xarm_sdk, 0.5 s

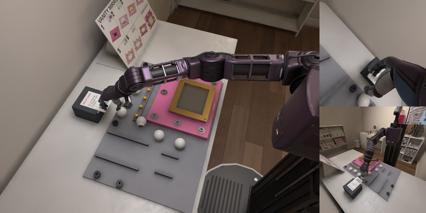R 692 38 132, 0 0 -100, 99 14 0, 33, tips 12 17 104, 20 63 106, 5 63 105, -8 34 55, -18 33 50. Base. Camera 369 517 943, 15 -55 -82, -95 -32 4
arm.set_servo_cartesian([691.8, 38.5, 132.1, -179.9, -0.2, 98.1])
arm.set_gripper_position(351)
arm.move_thumb(12.1, 16.7, 104.0)
arm.move_index(19.8, 62.5, 105.6)
arm.move_middle(5.4, 62.7, 105.2)
arm.move_ring(-8.4, 33.7, 55.4)
arm.move_little(-18.3, 33.1, 50.1)
base.move(0.0, 0.0, 0.0)

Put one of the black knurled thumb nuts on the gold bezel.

arm.set_servo_cartesian([691.5, 38.3, 85.1, -180.0, -0.1, 98.0])
arm.set_gripper_position(353)
arm.move_thumb(12.3, 16.3, 104.2)
arm.move_middle(5.4, 62.8, 105.2)
arm.move_ring(-8.4, 33.8, 54.9)
arm.move_little(-18.2, 33.2, 49.9)
base.move(0.0, 0.1, 0.0)
